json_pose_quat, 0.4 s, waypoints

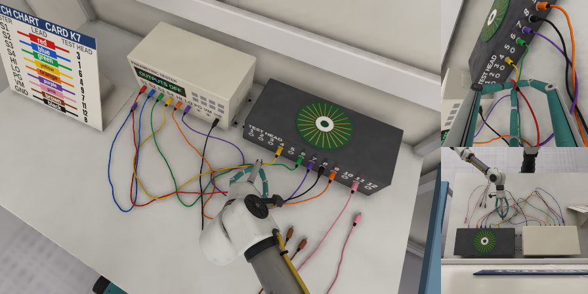R 667 -256 63, 79 4 -61, -61 -3 -79, 8, tips 0 -8 198, 11 5 199, -10 4 199. Base. Camera 386 -288 724, 40 21 -89, 47 -88 0
{"arm": {"position": [0.667, -0.256, 0.063], "rotation": [0.319, -0.649, 0.620, -0.304], "gripper": 0.008, "thumb": [0.000, -0.008, 0.198], "index": [0.011, 0.005, 0.199], "middle": [-0.010, 0.004, 0.199]}, "base": [0.000, 0.000, 0.000]}

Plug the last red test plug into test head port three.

{"arm": {"position": [0.668, -0.256, 0.056], "gripper": 0.000, "thumb": [0.000, -0.006, 0.197], "index": [-0.002, 0.002, 0.194], "middle": [0.002, 0.002, 0.195]}}
